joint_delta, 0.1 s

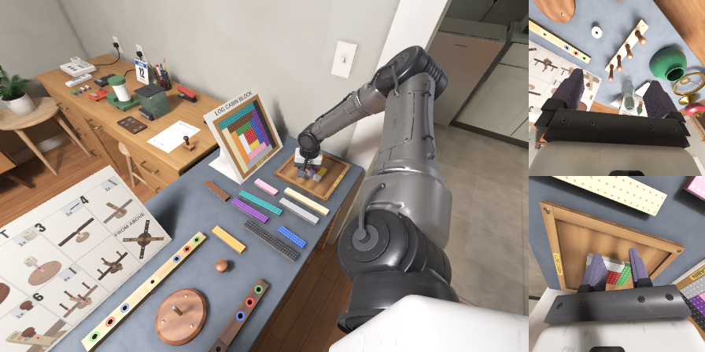R joints 40 110 -96 95 109 -37 62, 139 -713 67, -1 -1 -100, 100 4 -1, 37. L joints 97 23 -85 103 98 -96 80, 479 42 334, 0 0 -100, 0 100 0, 94. Torso joints 402. Base. Head -79 47. Camera 175 -78 711, 13 -67 -73, -98 -19 0

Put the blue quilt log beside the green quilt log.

R476524519641356531522500 L501500501499501499500500 T499 B500500500
